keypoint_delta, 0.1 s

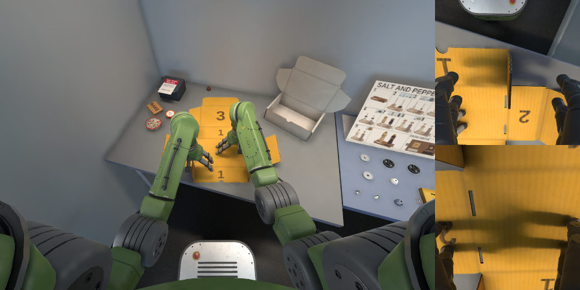R 85 726 445, -1 100 2, -100 -1 1, 126, tips 18 -90 137, 18 85 142, -18 85 143, -18 -86 142. L -99 676 343, 0 100 0, -100 0 1, 126, tips 19 74 147, 18 -74 147, -18 -74 147, -18 74 147. Base. Head 0 57. Camera 735, 0 84 55, 100 0 0

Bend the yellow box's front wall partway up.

R499514500504496495504502495t500500500i500495503m500498501r500508504 L500501502525499499475499499t500477506i500516504m500516504r500484504 B500500500
